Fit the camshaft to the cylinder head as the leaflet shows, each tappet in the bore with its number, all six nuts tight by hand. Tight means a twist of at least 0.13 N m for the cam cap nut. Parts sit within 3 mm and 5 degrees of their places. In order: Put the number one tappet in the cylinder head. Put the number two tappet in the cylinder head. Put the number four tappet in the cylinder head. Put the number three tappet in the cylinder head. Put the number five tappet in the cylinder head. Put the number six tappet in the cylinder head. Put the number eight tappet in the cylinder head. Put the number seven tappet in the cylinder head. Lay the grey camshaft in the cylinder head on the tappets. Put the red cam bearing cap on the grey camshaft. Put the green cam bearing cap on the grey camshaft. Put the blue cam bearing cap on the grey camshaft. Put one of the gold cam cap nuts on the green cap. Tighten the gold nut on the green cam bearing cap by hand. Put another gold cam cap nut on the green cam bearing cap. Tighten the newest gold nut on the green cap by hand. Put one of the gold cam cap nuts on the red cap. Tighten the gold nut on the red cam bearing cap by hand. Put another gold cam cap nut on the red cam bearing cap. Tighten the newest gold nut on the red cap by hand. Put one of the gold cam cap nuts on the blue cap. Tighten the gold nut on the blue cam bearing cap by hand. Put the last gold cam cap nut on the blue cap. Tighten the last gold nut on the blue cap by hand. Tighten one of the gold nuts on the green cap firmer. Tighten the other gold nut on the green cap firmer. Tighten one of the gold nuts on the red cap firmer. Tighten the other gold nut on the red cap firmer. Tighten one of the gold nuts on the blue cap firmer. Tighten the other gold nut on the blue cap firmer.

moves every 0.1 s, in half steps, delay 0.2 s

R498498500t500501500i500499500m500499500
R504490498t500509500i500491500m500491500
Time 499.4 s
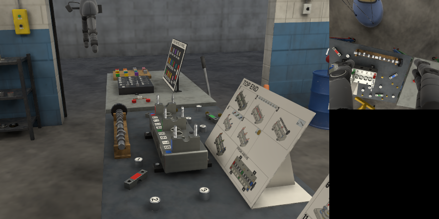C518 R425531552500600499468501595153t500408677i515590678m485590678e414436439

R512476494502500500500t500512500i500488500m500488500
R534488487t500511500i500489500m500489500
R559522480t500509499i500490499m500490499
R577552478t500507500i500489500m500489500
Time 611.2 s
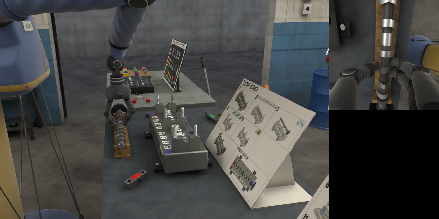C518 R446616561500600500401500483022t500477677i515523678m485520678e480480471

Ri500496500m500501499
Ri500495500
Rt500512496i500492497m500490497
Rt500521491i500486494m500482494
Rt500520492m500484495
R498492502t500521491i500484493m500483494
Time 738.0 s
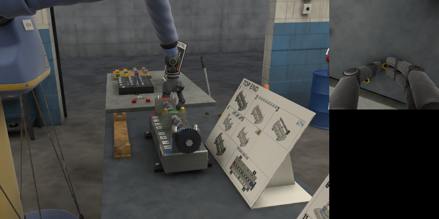C518 R507622612500600500414500450009t500483676i515515678m485515678e483470527

Rt500506498i500495498m500495498
Rt500507497m500494498
R498494502t500507497i500494498m500494498
R496478502
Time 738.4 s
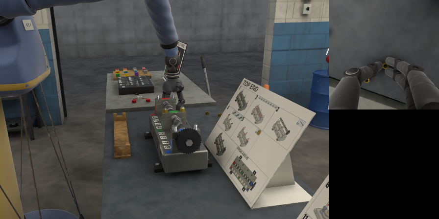C518 R507623612500600500414500450005t500485676i515513678m485513678e483470527

R496456498500496500500
R494430486500484500500
R489416474500468500500
R483422458500446500500e491442450
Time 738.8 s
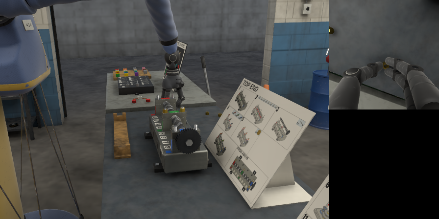C518 R506617611500600500415500447004t500486676i515512677m485512678e483467525

R476440445500430500500e492456438
R476450437498424500500
R476450437498422500500e490462434
R476450437498422502500e488466432
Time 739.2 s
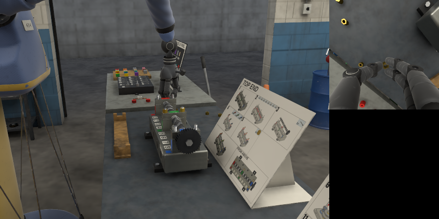C518 R503602601501600501443501418004t500486676i515512677m485512678e481453515

R476452435498422502500e484460434
R476450437498422500500e484470430
R474448439498422500500e482470430
R474450437498424500500e478470431
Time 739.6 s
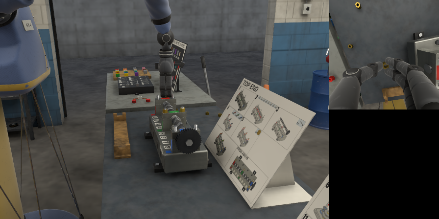C518 R498592587501600500498500400004t500486676i515512677m485512678e478443501

R476450437498424500500e478476427
R476450437498422500500e474472429
R476450439498422502500
R476452441498424502500
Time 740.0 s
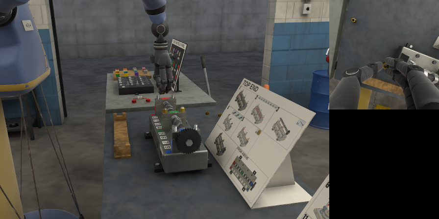C518 R493582573501600501551500414004t500486676i515512677m485512678e473437485

R476458443498428500500
R481480451498440500500
R485504464498454500500e487490478
R491520482498474502500
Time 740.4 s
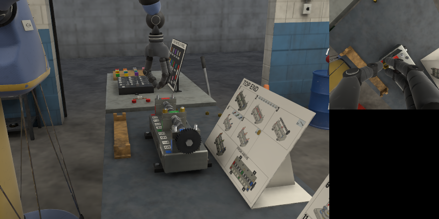C518 R489573560501600501588500453004t500486676i515512677m485512678e465427472

R496524494
R498516500
hold
R496496502
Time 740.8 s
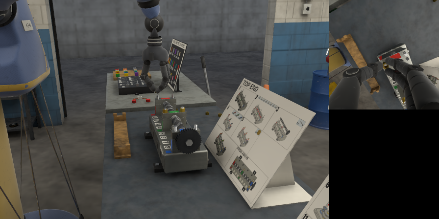C518 R488577556500600500595500468004t500486676i515512677m485512678e464427469

hold
hold
hold
hold
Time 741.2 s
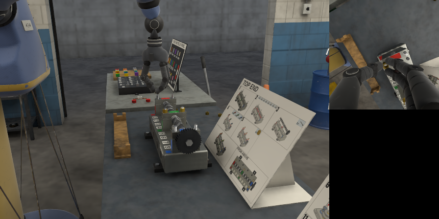C518 R488577556500600500595500468004t500486676i515512677m485512678e465427469

R498498504
R498498504500498498500
hold
R496496502500500500500
hold
R500498500
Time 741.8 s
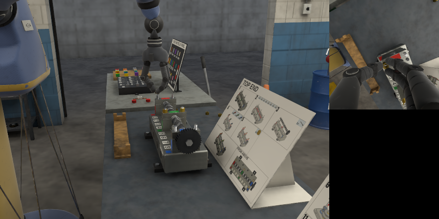C518 R488577557500600500595500469004t500486676i515512677m485512678e465427470

R500502498
R500506496
R500508498
R500508500
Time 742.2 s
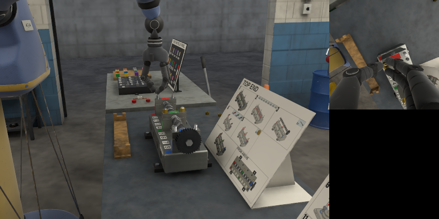C518 R488578556500600500595500468004t500486676i515512677m485512678e465428469

R498508500
R496508500
R496508502
R498506502
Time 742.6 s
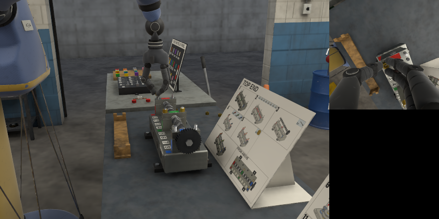C518 R488580556500600500595500468004t500486676i515512677m485512678e465429469

R498506502
R498508502
R498508502
R498504502
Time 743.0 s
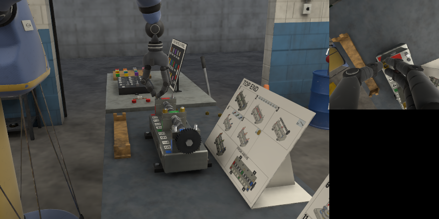C518 R488582556500600500595500468004t500486676i515512677m485512678e466431470

R498504500
hold
R498498502
hold
hold
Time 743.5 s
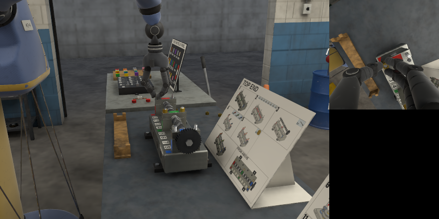C518 R488583556500600500595500468003t500486675i515512677m485512677e467432470

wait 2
R498496502500540500500
R498494504500580500500
R500496504500596500500e508526486
R500496504500598500500
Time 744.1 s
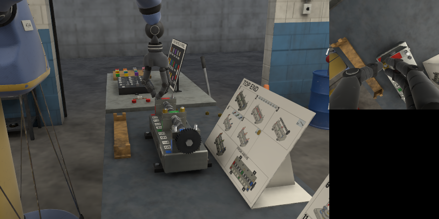C518 R488583556500600500587500451004t500486676i515512677m485512678e467432469

R500494504500598500500e506524486
R500496502500598500500
R502496502500598500500e506526486
R502494502500598500500
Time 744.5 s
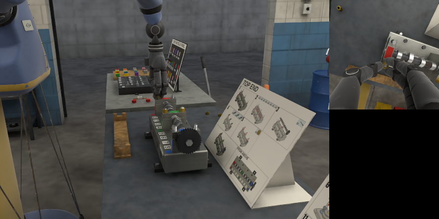C518 R489583556500600500533500406004t500486676i515512678m485512678e468437466

R500496500500598500500e504522484
R502496500500600500500
R502496500500600500500
R500496500500600500500e504526484
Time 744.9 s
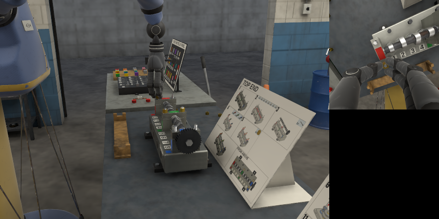C518 R489583556500600500463500407004t500486676i515511677m485512678e469442464

R500496498500598500500
R500494498500598500500e502520484
R500494498500598500500
R498496498500598500500
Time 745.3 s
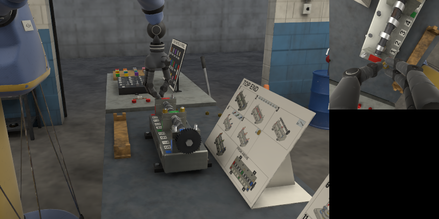C518 R490583556500600500410500456004t500486676i515511678m485512678e470447461

R498496498500598500500e502522486
R496496498500598500500m500493497
R496496498500596500500e502520488
R496496498500596502500
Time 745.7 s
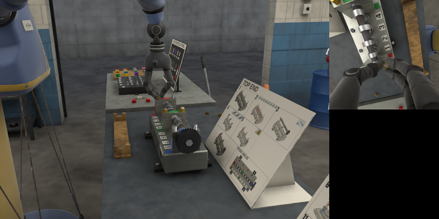C518 R490583555500600500403500526004t500487675i515512678m485513678e470452458

R496496498500598502500e500518486
R496496498500598500500
R494496500500598500500
R494496500500598500500e502522490
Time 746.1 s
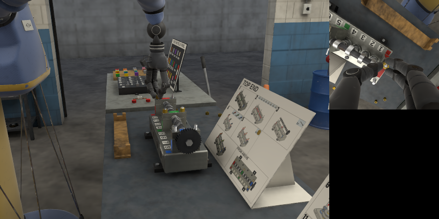C518 R490583555500600500444500583003t500487675i515512678m485513678e470456456

R496496500500598500500
R496496502500598500500e502520492
R496496502500598500500t500505499
R496496502500598500500e500514490
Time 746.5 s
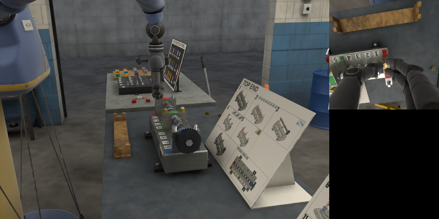C518 R489583555500600500513500599003t500487675i515512678m485513678e471460454

R496496502502598500500
R498496504502598500500
R498496504500596500500t500504498m500494498e502516494
R500494502500572500500t500502499i500498499m500498499
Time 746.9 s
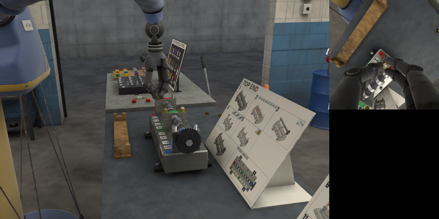C518 R488583555500600500575500566003t500487676i515512678m485512678e471463453

R500494502500534500500t500500499i500501500m500501500e498488502
Rt500499500i500502500m500503500
R500494500t500498499i500504500m500504500
Rt500497500i500505500m500505500
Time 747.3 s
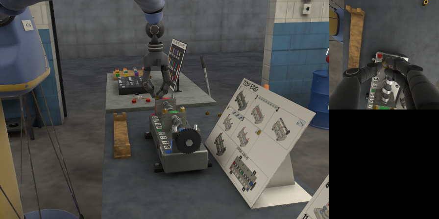C518 R488582555500600500595500530005t500485676i515512678m485512677e471464453

Rt500495500i500506500m500506500
Ri500506501
R496498504
R496498504498476498500i500502500
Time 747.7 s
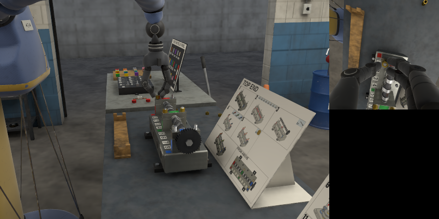C518 R489582555500600500595500531014t500481676i515517678m485518677e471463453

R496498502498438498500e500490504
R498498500498410500500i500499500m500500501
R500496500500402500500e496484500
R500496500500402500500
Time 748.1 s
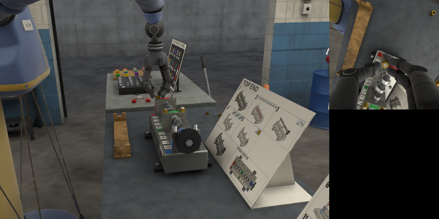C518 R488582555500600500582500557018t500479676i515520678m485519678e471462454

R500496500500402500500e496484502
R500498502498402500500
R500496502498402498500e498484504
R500496502500402498500
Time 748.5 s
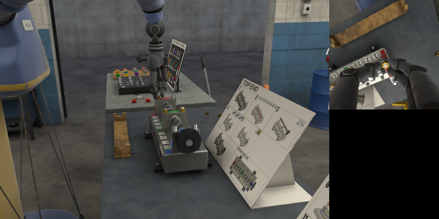C518 R489582555500600500524500597018t500479676i515519678m485519678e471458455

R500496502500402500500e496484504
R500498502498402500500
R500498504498402500500e498480506
R498498504500402500500
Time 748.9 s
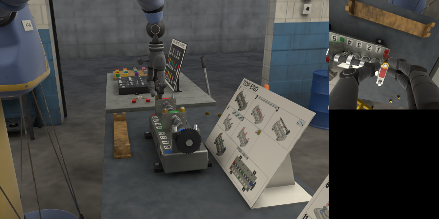C518 R489582555500600500454500589018t500479676i515519678m485519678e470454456

R498498504500404500500e498484506
R498498504500404498500
R498496504500402498500e496478510
R498496504498402500500
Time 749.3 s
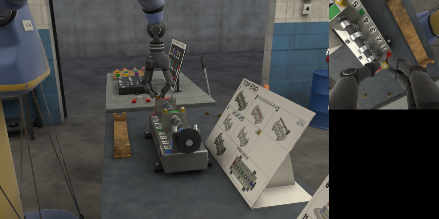C518 R490582555500600500407500537018t500479676i515519678m485519678e470450459

R498496506498402500500
R496498506500402500500e498484508
R496498504500402500500
R496496502500402498500
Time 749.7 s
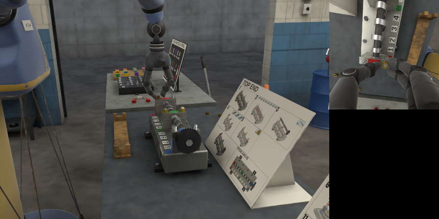C518 R490582556500600499406500466018t500479676i515519678m485519678e470445462

R496496504500402498500e496482508
R494496504500402500500
R494498504498402500500e496480514
R496498502500404500500
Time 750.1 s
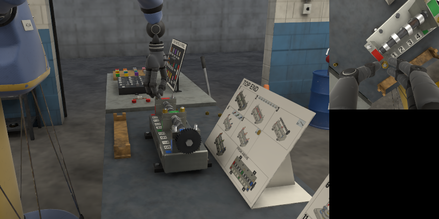C518 R489582556500600500452500412018t500479676i515519678m485519678e469441464

R496498500500404500500e494478510
R496496500500402500500
R494498502500402498500
R496496502500402498500e494480512
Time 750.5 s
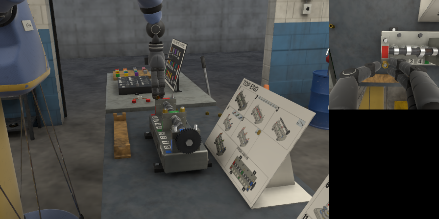C518 R489582556500600500521500402018t500479676i515519678m485519678e468436467

R496498500500414500500t500504501i500495500m500494500
R496500502500450500500e500500500
Rt500505500i500495500m500494500e506520490
R496500502500498500500t500502499i500498499m500498499
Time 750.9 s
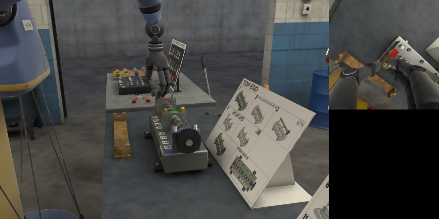C518 R488582556500600500576500435014t500481677i515517678m485517679e466431470

Rt500504498i500497499m500496498
Rt500505498i500496499m500495498
Rt500503499i500497499m500497499
Rt500503499i500497499m500497499
R498496502500502500500
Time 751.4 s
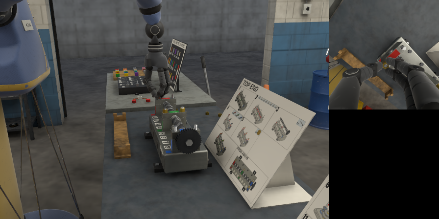C518 R488583556500600500578500437006t500486676i515514678m485513678e467433469

R498496502500530500500t500503499i500496499m500496499
R500496504500568500500i500497499m500497499
R500496504500592500500m500496499
R502496502500598500500i500496498m500495498e506526486
R502498502500600500500t500504498i500495498
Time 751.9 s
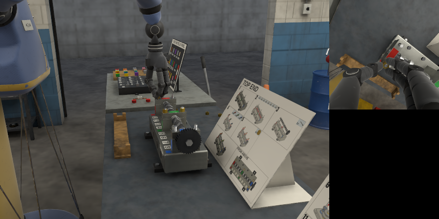C518 R488582556500600500561500421005t500486676i515514678m485513678e468435468

R500498502500600500500t500505498
R500496502500600500500t500506498m500495498e506526486
R500498500500600500500
R500498500500600500500e504522486
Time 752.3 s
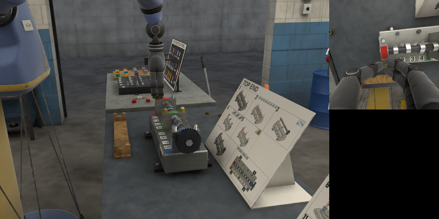C518 R489582557500600500493500400004t500486676i515513677m485512678e469440465

R500498498500598500500i500495498
R500498498500598500500
R500498498500600500500e504526486
R500498498500600500500
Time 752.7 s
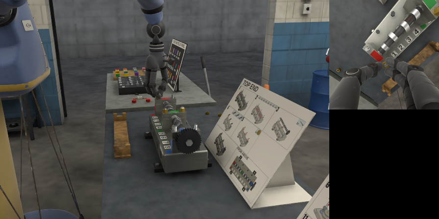C518 R490582556500600500428500431004t500486676i515512677m485512677e469444462

R498498498500600500500
R498498498500600500500e504526486
R498498498500598500500
R496498498500598500500e502520488
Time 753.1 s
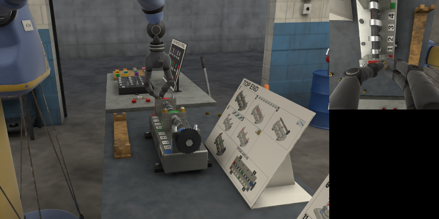C518 R490583556500600500400500497003t500486676i515512677m485512677e470450459

R496498498502600500500
R496498498500600500500e502522488
R494498498500600502500
R494498500500598500500e502520490
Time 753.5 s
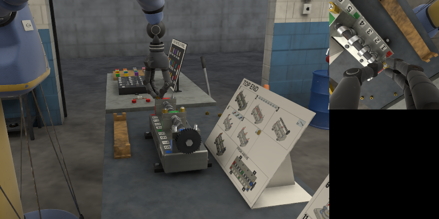C518 R490583555501600500423500564003t500487676i515512677m485512678e470454457

R494498500500598500500
R494498502500600500500e502520490
R494498502502600500500
R494498502502600500500e500520490
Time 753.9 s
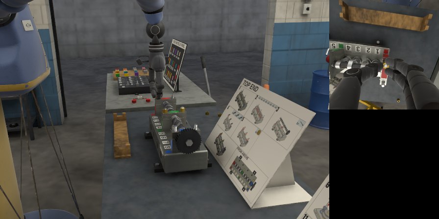C518 R489583555500600500485500599003t500487676i515512677m485512678e471458455

R496498502500600500500
R496498502500598500500
R496498504500598500500e502518492
R498498504502600500500
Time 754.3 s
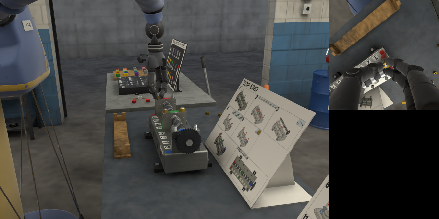C518 R488583555500600500556500583003t500487676i515512677m485512678e471461454

R498496504500586500500t500503499i500498500m500496499e502512498
R500496502500548500500t500501500i500499500m500499500e500498502
R500494502t500499500i500501500m500502500e498486504
Rt500498500i500503500m500504500e496486498
